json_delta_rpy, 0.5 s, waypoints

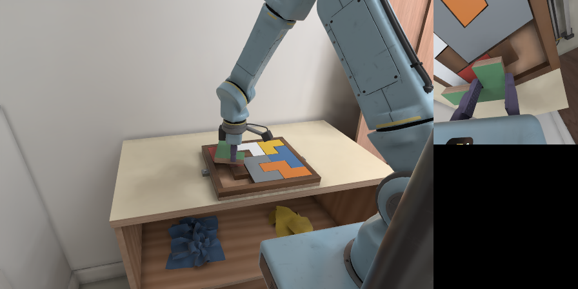R 456 195 78, 0 0 -100, -94 34 0, 43. Base. Camera -167 384 486, 85 -19 -49, -22 -98 0

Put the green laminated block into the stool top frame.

{"arm": {"position": {"x": -74.3, "y": -10.8, "z": -11.9}, "rotation": {"roll": -0.1, "pitch": 0.4, "yaw": 21.3}, "grip": 0.41}, "base": {"forward": 0.0, "left": 0.3, "turn_left": 0.0}}
